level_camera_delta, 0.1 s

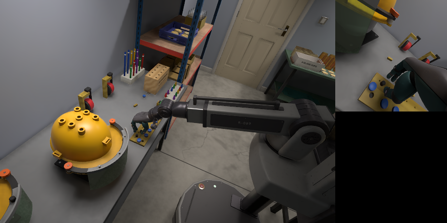R -18 727 663, 0 100 0, -93 -1 36, 22, tips 15 29 122, 24 66 123, 6 66 123, -8 32 78, -18 32 70. Base. Camera 782, 12 65 75, 98 -18 0

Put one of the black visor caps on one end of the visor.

R495508496500500500501t500501500m500500500r500499499l500500501 B500500500
